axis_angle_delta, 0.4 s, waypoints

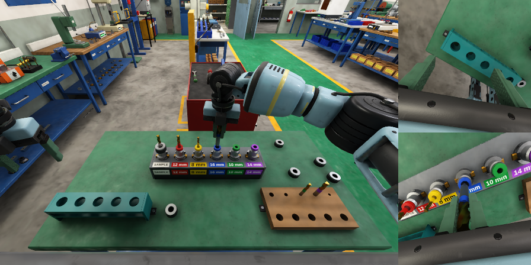R 510 -71 215, 1 1 -100, -17 -99 -1, 15. L 352 439 260, 1 1 -100, 35 -94 0, 90. Base. Head 0 42. Camera 92 0 600, 74 0 -67, 0 -100 0

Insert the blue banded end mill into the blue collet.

right position: 0.0 -0.2 -2.4; gripper: 0.8
left position: 0.0 0.0 0.0
base: 0.0 0.0 0.0
